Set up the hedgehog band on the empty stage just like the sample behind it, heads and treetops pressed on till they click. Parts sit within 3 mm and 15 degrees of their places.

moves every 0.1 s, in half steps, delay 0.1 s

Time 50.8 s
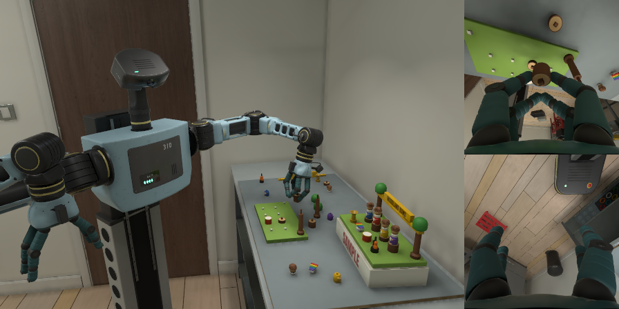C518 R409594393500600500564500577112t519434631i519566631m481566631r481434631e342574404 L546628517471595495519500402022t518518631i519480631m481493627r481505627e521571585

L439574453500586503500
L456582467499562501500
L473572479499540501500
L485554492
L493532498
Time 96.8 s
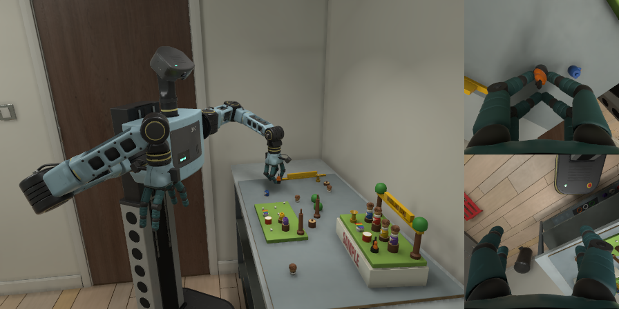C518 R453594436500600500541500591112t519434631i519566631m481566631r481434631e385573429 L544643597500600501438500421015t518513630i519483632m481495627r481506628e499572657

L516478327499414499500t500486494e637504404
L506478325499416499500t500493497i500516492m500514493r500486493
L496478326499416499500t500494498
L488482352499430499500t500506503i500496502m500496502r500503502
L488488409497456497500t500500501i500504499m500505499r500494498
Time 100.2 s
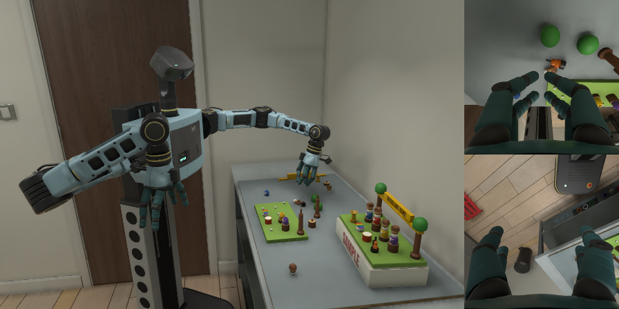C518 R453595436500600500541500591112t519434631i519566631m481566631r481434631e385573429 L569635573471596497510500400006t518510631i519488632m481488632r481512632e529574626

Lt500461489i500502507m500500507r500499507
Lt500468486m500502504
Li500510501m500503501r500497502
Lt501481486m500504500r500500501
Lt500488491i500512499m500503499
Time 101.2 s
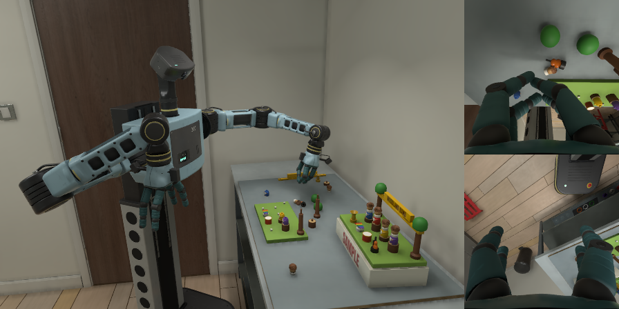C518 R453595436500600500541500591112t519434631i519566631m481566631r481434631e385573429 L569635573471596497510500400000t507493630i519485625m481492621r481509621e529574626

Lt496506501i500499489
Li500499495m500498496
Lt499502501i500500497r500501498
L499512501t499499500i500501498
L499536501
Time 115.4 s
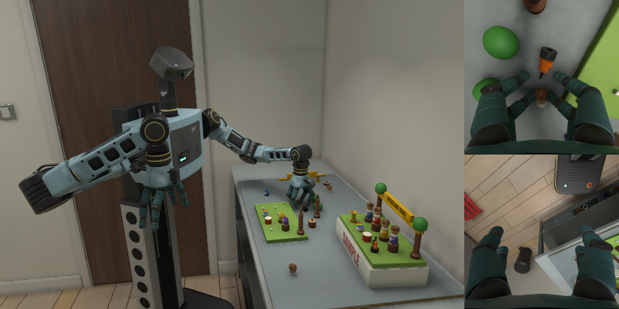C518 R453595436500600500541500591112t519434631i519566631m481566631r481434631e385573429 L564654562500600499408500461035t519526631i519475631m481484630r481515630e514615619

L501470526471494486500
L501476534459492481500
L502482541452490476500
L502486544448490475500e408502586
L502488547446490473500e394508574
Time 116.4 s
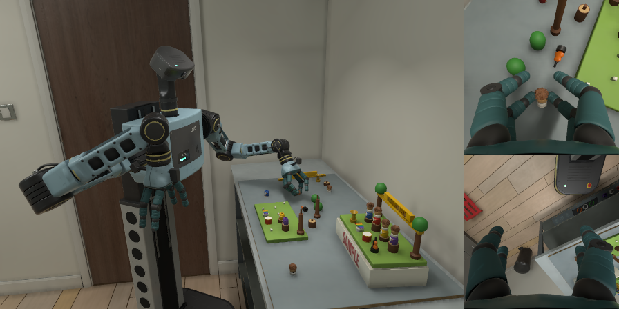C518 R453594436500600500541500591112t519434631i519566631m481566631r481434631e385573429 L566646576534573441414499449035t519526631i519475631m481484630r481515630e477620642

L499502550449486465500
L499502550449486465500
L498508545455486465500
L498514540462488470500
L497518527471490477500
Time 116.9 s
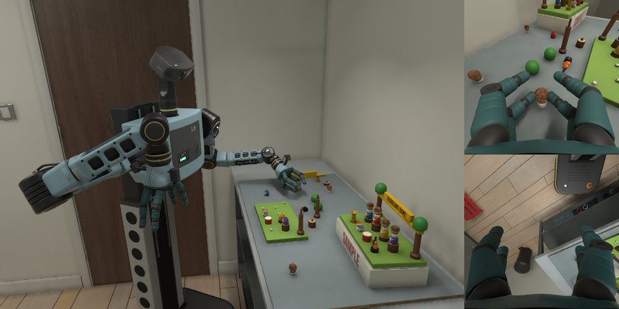C518 R453594436500600500541500591112t519434631i519566631m481566631r481434631e385573429 L566646586555537425419500441035t519526631i519475631m481485630r481515630e459627633

L499518514482494486500
L500514506489498494500
hold
hold
L499500501500500500500
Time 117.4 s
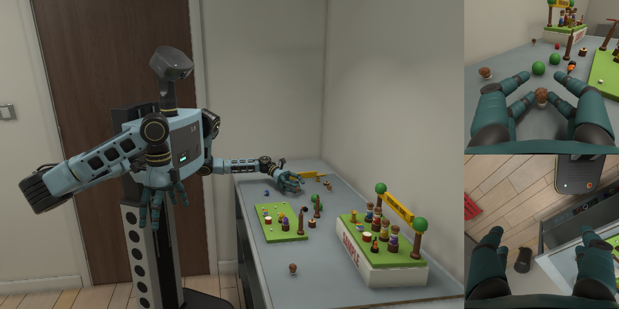C518 R453595436500600500541500591112t519434631i519566631m481566631r481434631e385573429 L566648588560523423421500439035t519526631i519475631m481485630r481515630e457630628

hold
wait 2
L499504501
L499508501
L499510501
L500510500
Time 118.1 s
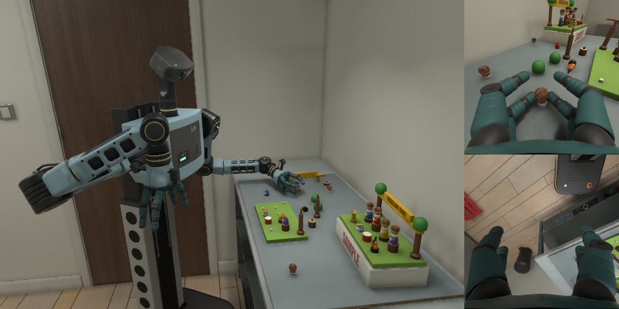C518 R453595436500600500541500591112t519434631i519566631m481566631r481434631e385573429 L566649588560524423421500439035t519526631i519475631m481485630r481515630e457630627

L500510500
L500510500
L499496501
hold
hold
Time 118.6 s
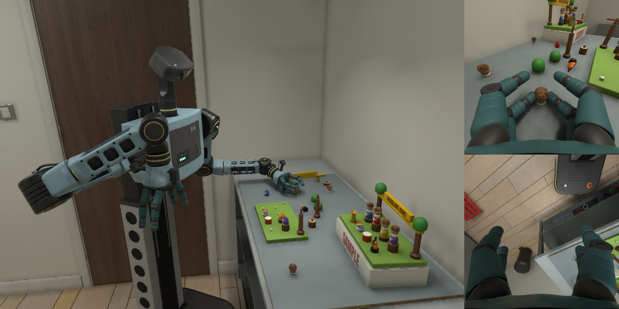C518 R453595436500600500541500591112t519434631i519566631m481566631r481434631e385573429 L566650588560524423421500439035t519526631i519475631m481485629r481514629e457630627

hold
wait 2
Lm500490499r500510499
Lm500491498r500509498
Lm500492498r500508498
Lm500490500r500510500
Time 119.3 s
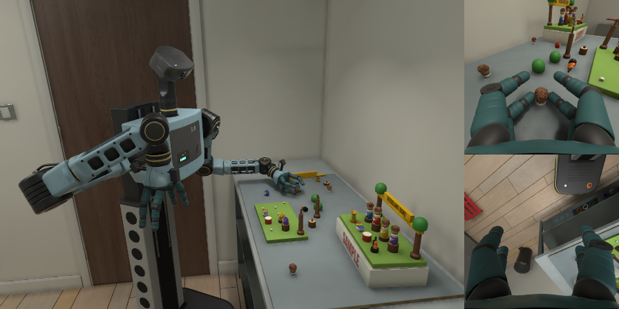C518 R453594436500600500541500591112t519434631i519566631m481566631r481434631e385573429 L566650588560524423421500439035t519526631i519475631m481479628r481521628e457630627

Lm500495502r500505502
Lm500498503r500502503
hold
hold
Lm500501501r500499501
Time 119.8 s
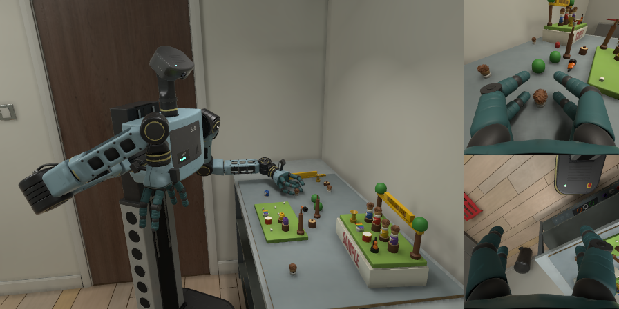C518 R453595436500600500541500591112t519434631i519566631m481566631r481434631e385573429 L566650588560524423421500439035t519526631i519475631m481474631r481526631e457630627

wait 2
L489484515
L477468529
L467456541
L467450541
L477440529
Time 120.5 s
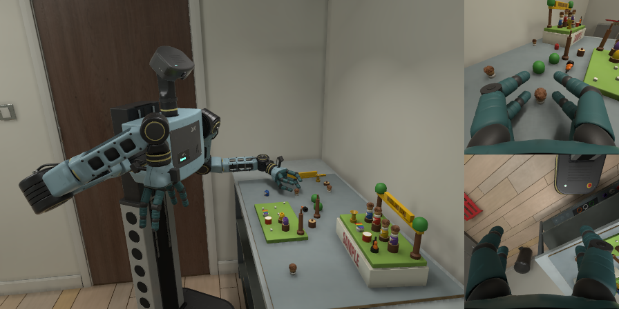C518 R453595436500600500541500591112t519434631i519566631m481566631r481434631e385573429 L562644593560524423421500439035t519526631i519475631m481474631r481526631e453628630

L489434515
L497450506
hold
hold
hold
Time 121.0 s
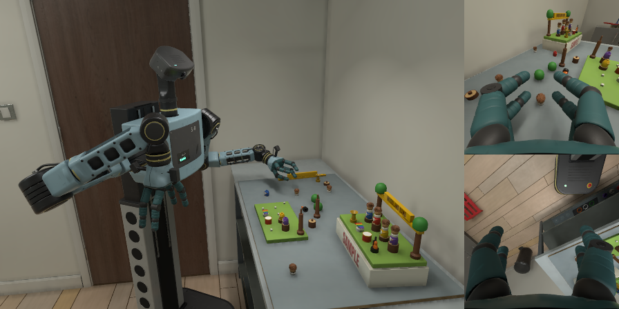C518 R453595436500600500541500591112t519434631i519566631m481566631r481434631e385573429 L560634596559524423421500439035t519526631i519475631m481474631r481526631e451625633

hold
hold
L501500499506500503500
L502500496511500509500
L506502492520500517500
L509504489530500524500
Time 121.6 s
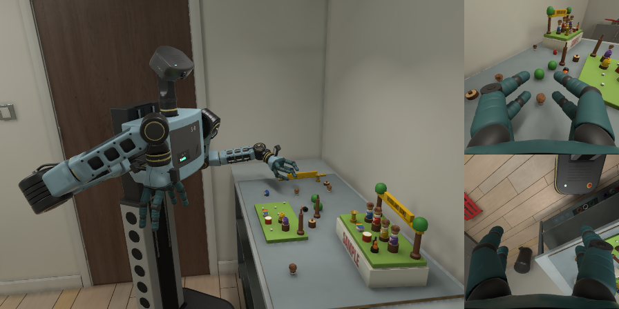C518 R453594436500600500541500591112t519434631i519566631m481566631r481434631e385573429 L561635595558531425421500439035t519526631i519475631m481474631r481526631e453623637

L512506484540500529500
L514508482545500535500
L514510479548500538500
L515512481548500538500
L515512481548500538500
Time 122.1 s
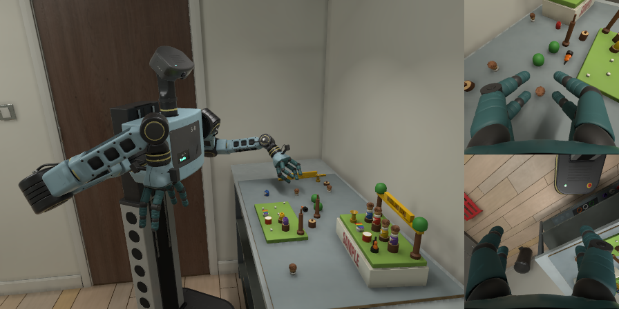C518 R453594436500600500541500591112t519434631i519566631m481566631r481434631e385573429 L563638592547563438421499439035t519526631i519475631m481474631r481526631e463614648

L515512481549500537500
L515514481549500537500e635412518
L514514479549500537500e637400506
L513514488545498535500e625420484
L513514496542496532500e601474460
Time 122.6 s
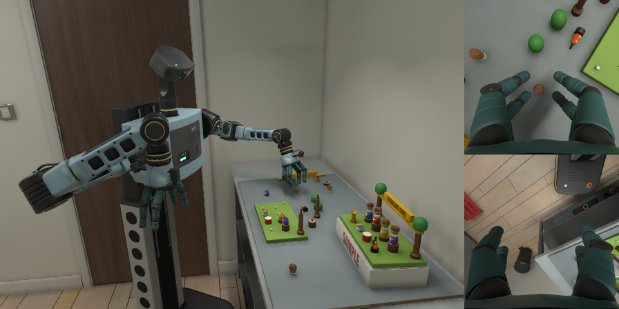C518 R453595436500600500541500591112t519434631i519566631m481566631r481434631e385573429 L566642587523592469420499439035t519526631i519475631m481474631r481526631e496593654

L512512495541498530500e584520441
L511512488538500530500
L509510483534502526500
L506508486526502520500
L502504490516502512500
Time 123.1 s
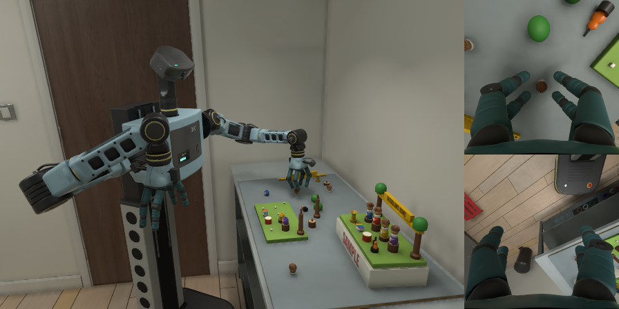C518 R453595436500600500541500591112t519434631i519566631m481566631r481434631e385573429 L569646586502600496421499438035t519526631i519475631m481474631r481526631e512599640

hold
L497500497504500502500
hold
hold
hold
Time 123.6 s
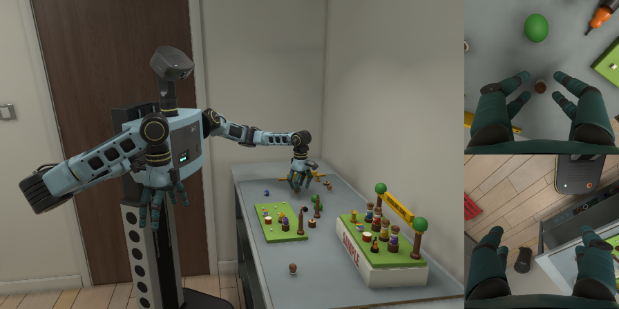C518 R453594436500600500541500591112t519434631i519566631m481566631r481434631e385573429 L568646585500600500421500439035t519526631i519475631m481474631r481526631e514600637

hold
hold
L497492503t500497499i500504499m500503499r500497499
L497486506t500494499i500509498m500509498r500491498
L489486515t500499500i500501500m500501500r500499500
L480494526i500497501r500502501
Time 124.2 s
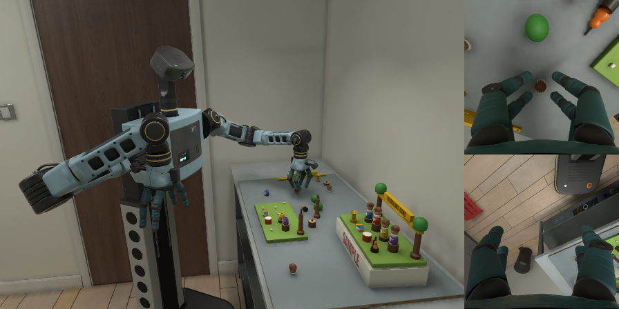C518 R453595436500600500541500591112t519434631i519566631m481566631r481434631e385573429 L568644586500600500421500438026t519522630i519480630m481479630r481521630e513600638

L472512538i500496501
L472530541
L476546533t500501500
L485550519
L492542510
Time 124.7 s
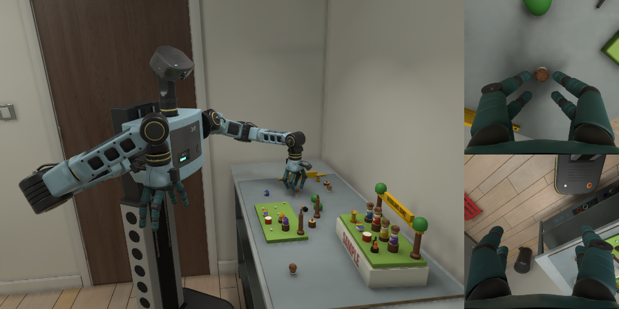C518 R453594436500600500541500591112t519434631i519566631m481566631r481434631e385573429 L563651593500600500421500439032t519524631i519476631m481476631r481524631e508596645

L497528503
L499516501
hold
hold
hold
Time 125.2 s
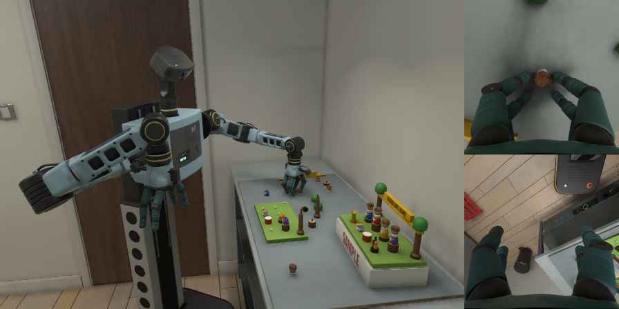C518 R453594436500600500541500591112t519434631i519566631m481566631r481434631e385573429 L563655593500600500421500439033t519525631i519476631m481476631r481524631e507597645

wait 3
Lt500488500i500512500m500511500r500488500
L496498501
Lt500492500i500508500m500508500r500492500
Lt500497498i500507497m500506498r500494497
Lt500492496i500515493m500512495r500488494
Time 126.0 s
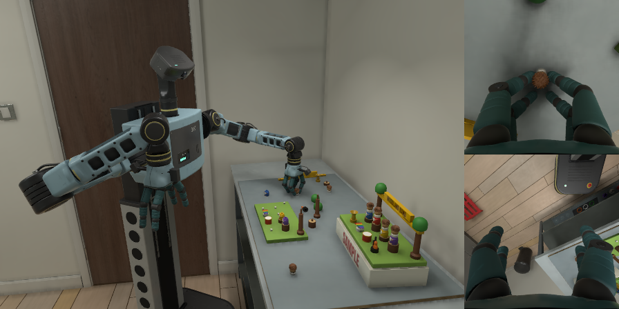C518 R453594436500600500541500591112t519434631i519566631m481566631r481434631e385573429 L563655593500600500421500438016t519515631i519484632m481486630r481513631e507597645

Lt500487494i500522489m500518491r500481490
L497496497t500487494
L498488491500502500500t500486494i500521490m500512494r500488494
L492480473500506500500
L484470447500510500500t500487495r500489495
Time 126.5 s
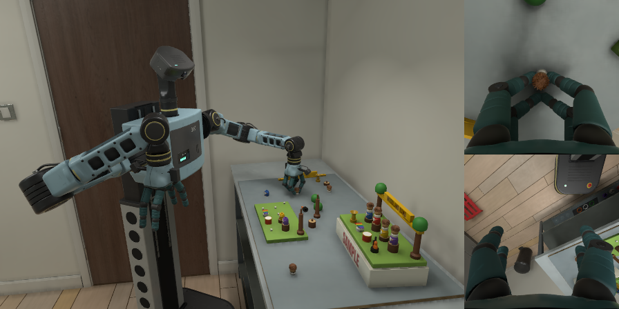C518 R453594436500600500541500591112t519434631i519566631m481566631r481434631e385573429 L563653591500600500420500439012t519514630i519486630m481494627r481505627e508597645

L475466418500514500500
L468464389500520500500
L462466371500522500500
L459466362499524499500e554522416
L458464360497524500500e560502414
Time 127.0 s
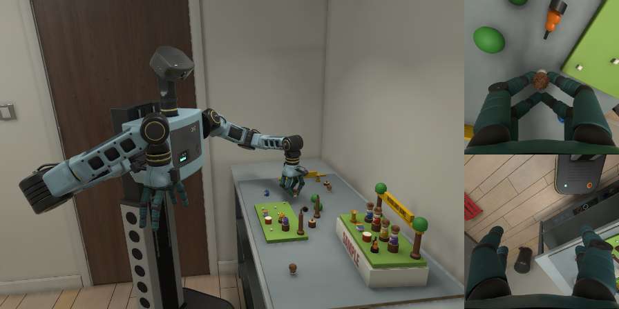C518 R453595436500600500541500591112t519434631i519566631m481566631r481434631e385573429 L556646568500600501413500451012t519514630i519486630m481494627r481505627e516604632

L458464360497524500500e566480411
L458466360499524501500e563472403
L458466360499526501500e559464395
L461466361500524500500e553460388
L459466362497524500500e543456383
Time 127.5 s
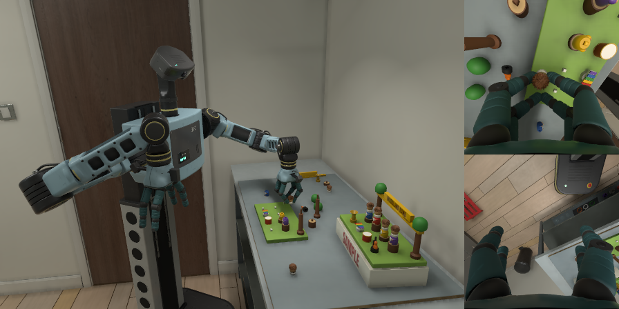C518 R453595436500600500541500591112t519434631i519566631m481566631r481434631e385573429 L547639537500600501405500468012t519514630i519486630m481494627r481505627e529599610

L463472372497522500500e531458388
L468482389497520500500
L476494419497514500500
L484502450497510500500
L491506475
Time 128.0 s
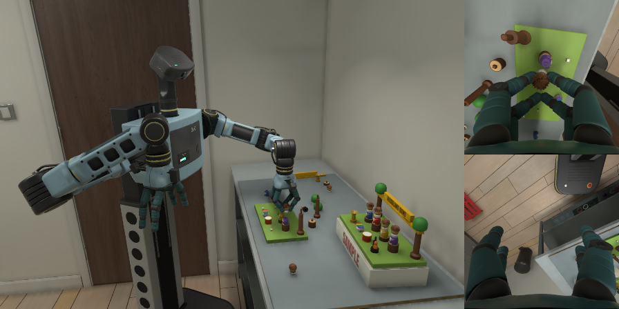C518 R453595436500600500541500591112t519434631i519566631m481566631r481434631e385573429 L541636516500600501402500481012t519514630i519486630m481494627r481505627e533593592

hold
hold
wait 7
L498500504
hold
hold
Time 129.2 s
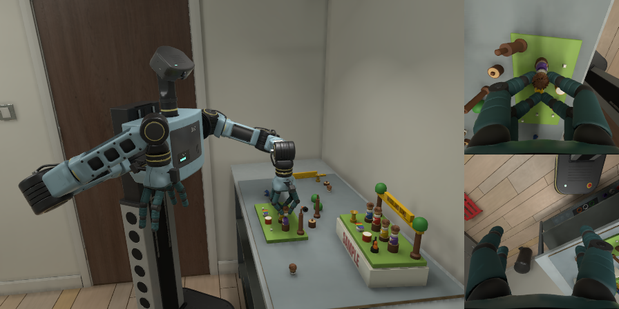C518 R453595436500600500541500591112t519434631i519566631m481566631r481434631e385573429 L540636514500600500402500482012t519514630i519486630m481494627r481505627e532593589

hold
L500500503500498500500
L499502501500494500500
L499504501500488500500
L497506500500484500500
L497508500500484500500
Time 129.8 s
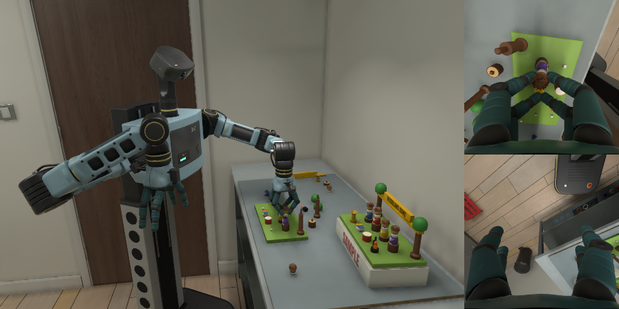C518 R453595436500600500541500591112t519434631i519566631m481566631r481434631e385573429 L540637514500600500402500479012t519514630i519486630m481494627r481505627e532593589

L497510500
L497512503500494500500
L498512504
L500514503
L500514503
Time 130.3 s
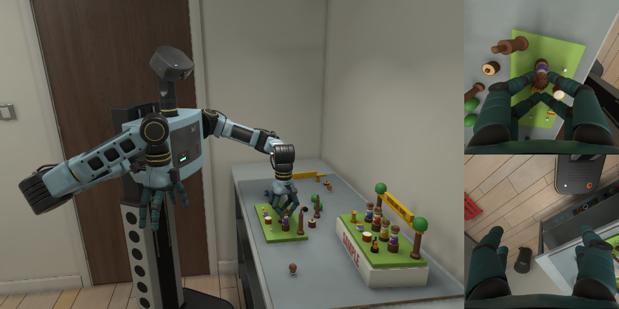C518 R453595436500600500541500591112t519434631i519566631m481566631r481434631e385573429 L540639514500600500404500471012t519514630i519486630m481494627r481505627e532595589

L500516503
hold
L500498503
hold
hold
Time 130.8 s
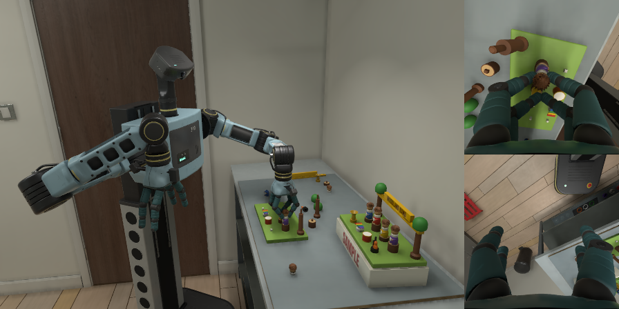C518 R453595436500600500541500591112t519434631i519566631m481566631r481434631e385573429 L540640514500600500404500471012t519514630i519486630m481494627r481505627e532595589

hold
hold
hold
hold
Lt500493498i500511496m500506497r500494497
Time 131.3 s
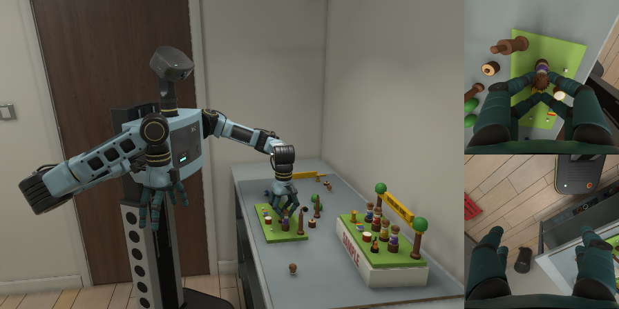C518 R453595436500600500541500591112t519434631i519566631m481566631r481434631e385573429 L540640514500600500404500471012t519514630i519486630m481494627r481505627e532595589

Lt500499500i500499500m500501500r500501500
Lt500502500i500498500m500498500r500502500
Lt500504500i500496500m500496500r500504500
Lt500508500i500493500m500490501r500510501
Lt500508500i500492500m500488502r500512502
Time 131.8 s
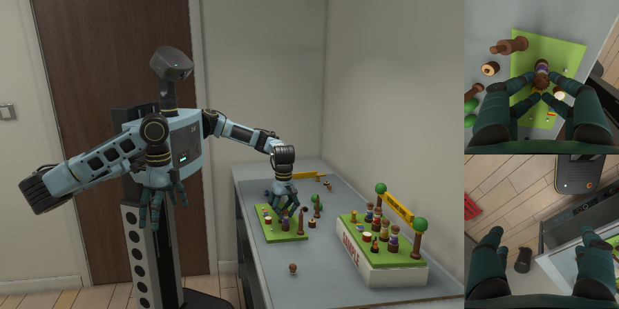C518 R453595436500600500541500591112t519434631i519566631m481566631r481434631e385573429 L540640514500600500404500471022t519519630i519481630m481489628r481510628e532595589

Lt500504501i500495501m500489503r500511503
Lm500492502r500508502
Lr500505502
Lr500503501
hold
hold
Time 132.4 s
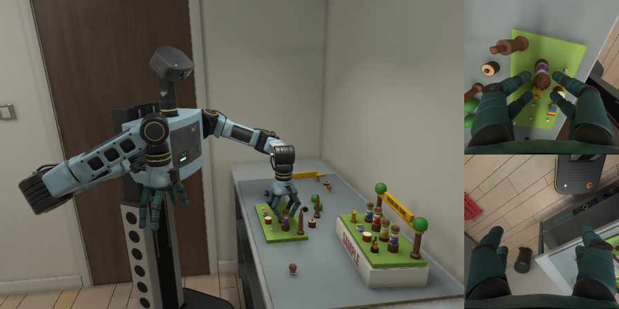C518 R453595436500600500541500591112t519434631i519566631m481566631r481434631e385573429 L540640514500600500404500471031t519523631i519476631m481477631r481522631e532595589

L500488503t500509500i500492500m500490501r500510500
L500476503
L504454507500502500500i500493500
L511436515500504500500m500497500e515456508
L528430534500512500500e518444526
L549432555500520500500e519434548
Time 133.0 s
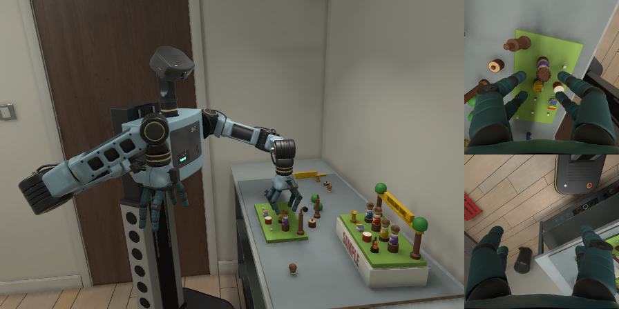C518 R453595436500600500541500591112t519434631i519566631m481566631r481434631e385573429 L541632515500600500404500473047t519532631i519469631m481468631r481532631e534589591

L575450580500530500500e512446567
L594466598500538500500
L605484610500542500500
L607496613501544501500
L603516609500542500500
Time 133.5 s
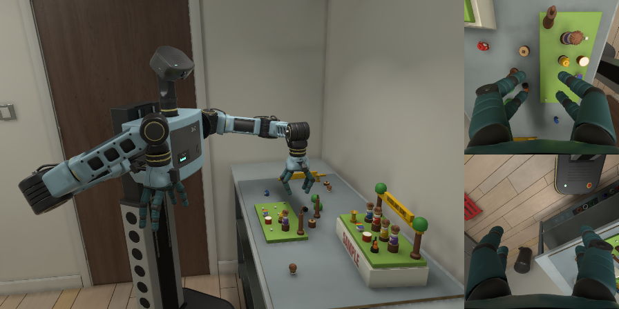C518 R453595436500600500541500591112t519434631i519566631m481566631r481434631e385573429 L559623533500600500400500498048t519532631i519468631m481468631r481532631e535580606

L597538601500540500500
L586566590501534499500
L572586577501530499500
L552596558501522499500
L535596539500516497500
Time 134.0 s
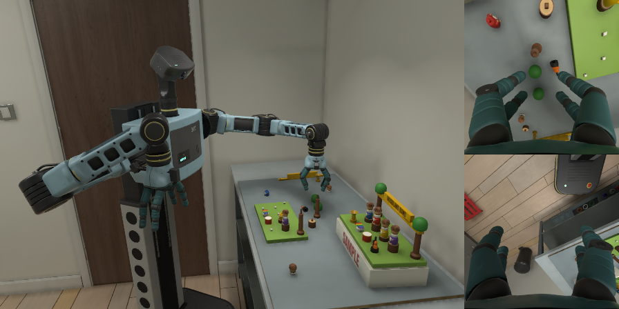C518 R453595436500600500541500591112t519434631i519566631m481566631r481434631e385573429 L578633551499600500403499523048t519532631i519468631m481468631r481532631e533582613

L516588521
L505576509
L500556503
L499540501
hold
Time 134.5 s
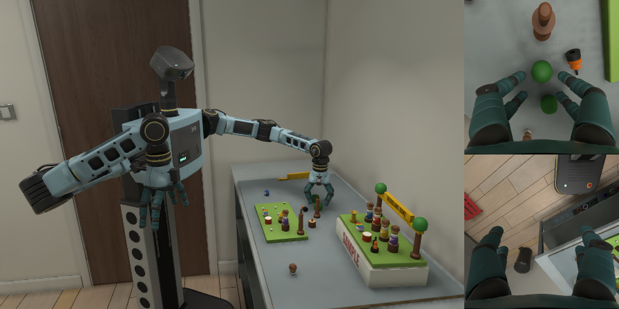C518 R453595436500600500541500591112t519434631i519566631m481566631r481434631e385573429 L583651556500600500404500530048t519532631i519468631m481468631r481532631e532588613

hold
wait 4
L499500501
hold
hold
Lt500488500i500512500m500512500r500488500
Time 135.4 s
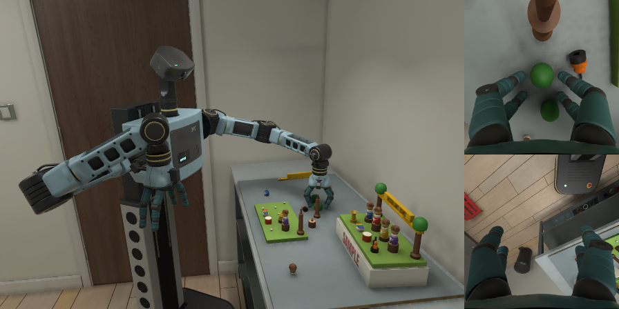C518 R453595436500600500541500591112t519434631i519566631m481566631r481434631e385573429 L582653556500600500404500529048t519532631i519468631m481468631r481532631e532589613

L499498499
Lt500492500i500508500m500508500r500492500
Lt500497499i500507498m500506498r500494499
Lt500491497i500516495m500513495r500488496
Lt500486494i500524490m500520491r500481492
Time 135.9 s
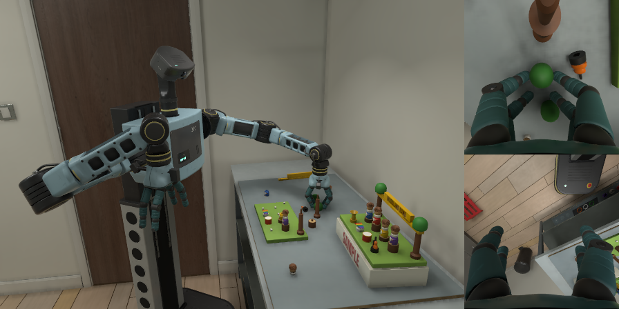C518 R453595436500600500541500591112t519434631i519566631m481566631r481434631e385573429 L582653556500600500404500529031t519523631i519476631m481482630r481518630e532589613

L497494503500498500500i500522491m500516493
L497486503500496500500t500483494i500525490m500512495r500488495
L496476504500482500500t500483495i500525491m500506498r500494498
L494466505500462500500
L491462505500436500500
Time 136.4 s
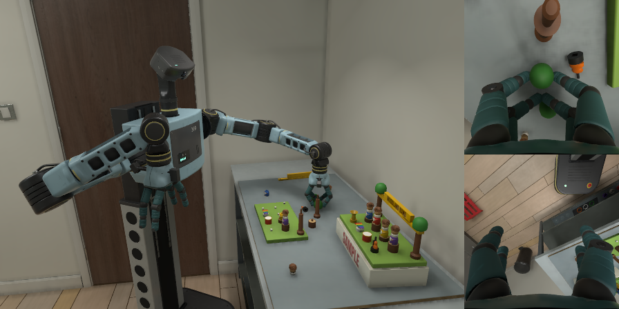C518 R453595436500600500541500591112t519434631i519566631m481566631r481434631e385573429 L582651556500600500403500524029t519522630i519477631m481495625r481507626e532588613

L488462505500410500500
L486464502500392500500
L484466501500384500500
L485470498500380500500
L488470495500378500500
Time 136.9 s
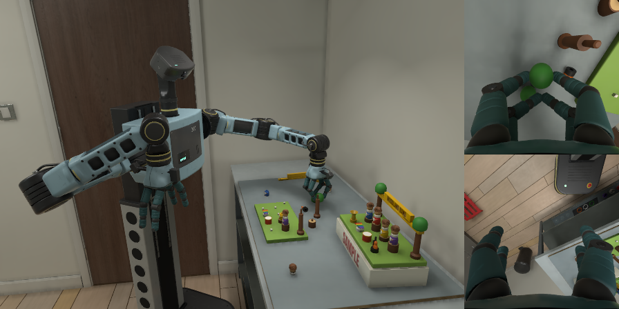C518 R453595436500600500541500591112t519434631i519566631m481566631r481434631e385573429 L580643557500600500411500454029t519522630i519477631m481495625r481507626e532586616

L490474492500378500500
L493476490500378500500
L495480488500378500500
L498482489500378500500
L502484487500378500500
